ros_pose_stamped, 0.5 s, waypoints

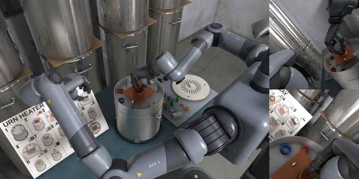R 479 114 272, 3 0 -100, 98 19 3, 6, tips 16 33 124, 24 56 125, 6 56 125, -14 43 56. L 523 366 372, 10 -33 -94, -26 90 -35, 20, tips 17 -29 123, 25 -65 125, 6 -65 124, -14 -66 121. Base. Camera -51 624 991, 52 -48 -70, -67 -74 0
right_pose: {position: {x: 0.4789, y: 0.1138, z: 0.2718}, orientation: {x: 0.635, y: 0.772, z: 0.008, w: 0.012}}
right_gripper: {position: 0.0059}
right_thumb: {thumb_x: 0.0162, thumb_y: 0.0335, thumb_z: 0.1237}
right_index: {index_x: 0.0243, index_y: 0.0556, index_z: 0.1246}
right_middle: {middle_x: 0.0056, middle_y: 0.0562, middle_z: 0.1249}
right_ring: {ring_x: -0.0136, ring_y: 0.0432, ring_z: 0.0562}
left_pose: {position: {x: 0.5229, y: 0.3660, z: 0.3723}, orientation: {x: -0.140, y: 0.974, z: -0.174, w: 0.026}}
left_gripper: {position: 0.0197}
left_thumb: {thumb_x: 0.0168, thumb_y: -0.0285, thumb_z: 0.1233}
left_index: {index_x: 0.0251, index_y: -0.0649, index_z: 0.1249}
left_middle: {middle_x: 0.0056, middle_y: -0.0645, middle_z: 0.1244}
left_ring: {ring_x: -0.0142, ring_y: -0.0655, ring_z: 0.1211}
base: {forward: 0.0000, left: 0.0000, turn_left: 0.000}

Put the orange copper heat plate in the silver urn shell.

right_pose: {position: {x: 0.4786, y: 0.1132, z: 0.2663}, orientation: {x: 0.635, y: 0.772, z: 0.008, w: 0.012}}
right_gripper: {position: 0.0000}
right_thumb: {thumb_x: 0.0192, thumb_y: 0.0567, thumb_z: 0.1148}
right_index: {index_x: 0.0233, index_y: 0.0437, index_z: 0.1197}
right_middle: {middle_x: 0.0056, middle_y: 0.0439, middle_z: 0.1186}
right_ring: {ring_x: -0.0134, ring_y: 0.0433, ring_z: 0.0562}
left_pose: {position: {x: 0.5229, y: 0.3659, z: 0.3725}, orientation: {x: -0.140, y: 0.974, z: -0.174, w: 0.026}}
left_gripper: {position: 0.0201}
left_thumb: {thumb_x: 0.0166, thumb_y: -0.0277, thumb_z: 0.1238}
left_index: {index_x: 0.0247, index_y: -0.0648, index_z: 0.1251}
left_middle: {middle_x: 0.0056, middle_y: -0.0647, middle_z: 0.1245}
left_ring: {ring_x: -0.0146, ring_y: -0.0654, ring_z: 0.1212}
